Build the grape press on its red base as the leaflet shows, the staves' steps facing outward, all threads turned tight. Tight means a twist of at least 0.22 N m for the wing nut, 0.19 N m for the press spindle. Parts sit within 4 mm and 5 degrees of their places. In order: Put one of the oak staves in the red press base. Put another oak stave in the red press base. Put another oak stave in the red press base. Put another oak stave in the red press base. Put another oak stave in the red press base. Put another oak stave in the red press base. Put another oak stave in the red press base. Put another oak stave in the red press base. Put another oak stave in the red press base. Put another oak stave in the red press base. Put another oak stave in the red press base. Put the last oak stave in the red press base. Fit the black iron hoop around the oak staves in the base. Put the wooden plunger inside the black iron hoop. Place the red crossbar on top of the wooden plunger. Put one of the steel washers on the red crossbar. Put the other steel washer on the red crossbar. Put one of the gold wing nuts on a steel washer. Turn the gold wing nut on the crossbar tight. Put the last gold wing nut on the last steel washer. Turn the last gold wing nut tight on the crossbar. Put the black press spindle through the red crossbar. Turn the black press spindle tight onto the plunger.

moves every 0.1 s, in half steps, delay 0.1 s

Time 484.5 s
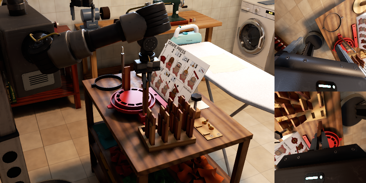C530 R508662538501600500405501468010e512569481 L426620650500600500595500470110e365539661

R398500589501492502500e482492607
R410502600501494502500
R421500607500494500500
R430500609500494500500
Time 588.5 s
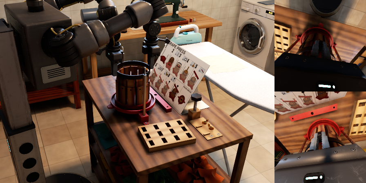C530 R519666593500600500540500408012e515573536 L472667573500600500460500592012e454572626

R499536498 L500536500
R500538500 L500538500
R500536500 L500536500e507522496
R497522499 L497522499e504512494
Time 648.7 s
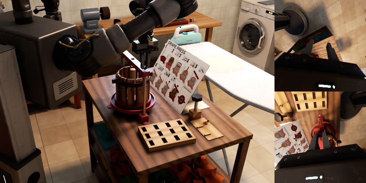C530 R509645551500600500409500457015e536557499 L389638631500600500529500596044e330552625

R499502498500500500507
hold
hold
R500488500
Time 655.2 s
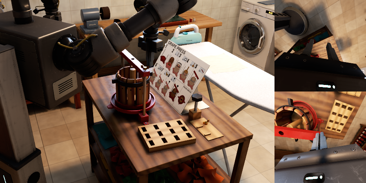C530 R515643551500600500573500431003e534554497 L389638631500600500529500596044e330552625

R477500461500472500500e500490475
R460500473500474500500
R452500488498474501500
R454498508498472501500
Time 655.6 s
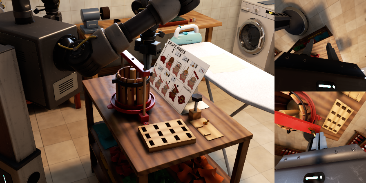C530 R510644544500600500584500446003e535552492 L389638631500600500529500596044e330552625

R460500525498472501500
R472500538500474500500
R487500544500474500500
R506500544501472502500 L498500501
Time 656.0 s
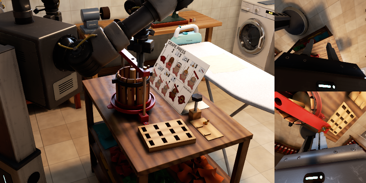C530 R504644549501600499593499463003e532551499 L389638631500600500529500596044e330552625

R524500541503472501500
R540500527502474499500
R546502513500474500500
R546502494500474500500
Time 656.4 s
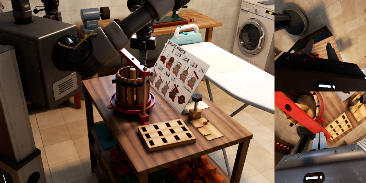C530 R508644556500600499598500482002e531552503 L389638631500600500529500596044e330552625

R541500476500474500500e512498467
R528500462502472499500e512496458
R514500453502472499500
R495500451499474498500
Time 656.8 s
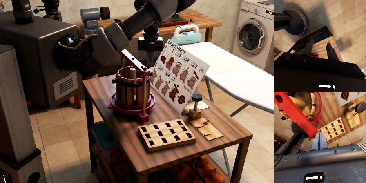C530 R515644552499600500600501501003e533552497 L389638631500600500529500596044e330552625

R480500456497474499500
R464500472500474500500
R456500487500474500500 L500500500
R454500506498472501500 L498500501
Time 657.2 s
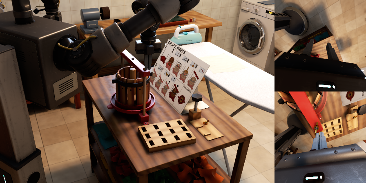C530 R511644544500600501598500519002e534552492 L389638631500600500529500596044e330552625

R457498522498472501500
R472500536499472503500
R486498540501474502500e482492535
R495492529
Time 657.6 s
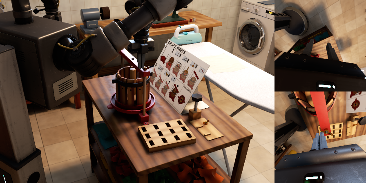C530 R504644549500600499593500538003e532550498 L389638631500600500529500596044e330552625

R501486508502494499500
R511484496
R523488493500500500521
R530496495
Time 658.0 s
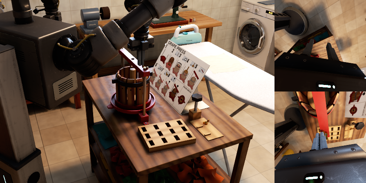C530 R505641551500600500591500542003e530548499 L389638631500600500529500596044e330552625

R528500497
R517502501
R506500500
hold
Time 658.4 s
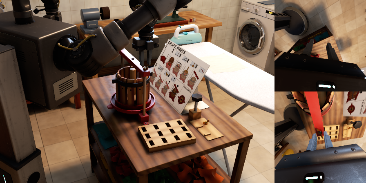C530 R510641550500600500591500542024e531549497 L389638631500600500529500596044e330552625

hold
hold
hold
hold
R498514501
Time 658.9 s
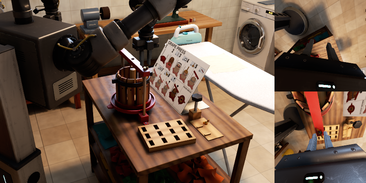C530 R510641550500600500591500542024e531549497 L389638631500600500529500596044e330552625

R498526501
R500528500
R501520502500500500476
R500510500
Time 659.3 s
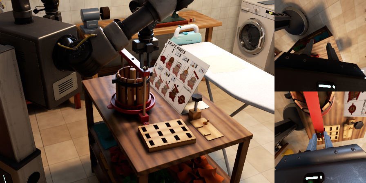C530 R510645550500600500591500542024e532551498 L389638631500600500529500596044e330552625

hold
hold
R500500500500504500500
R500500500500534500500
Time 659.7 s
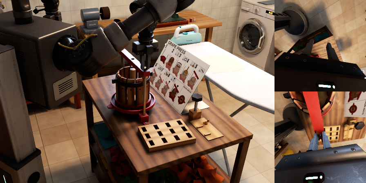C530 R509647551500600499591500542016e533552499 L389638631500600500529500596044e330552625

R500500500500568500500e501500497
R500500500502586499500
R500500500502590499500
R500500500500590500500
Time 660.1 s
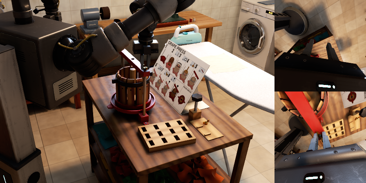C530 R509647551500600500600500505016e533553499 L389638631500600500529500596044e330552625

R500500500500590500500e501502502
R500500500500590500500
R500500500500586500500
R500500500500558500500
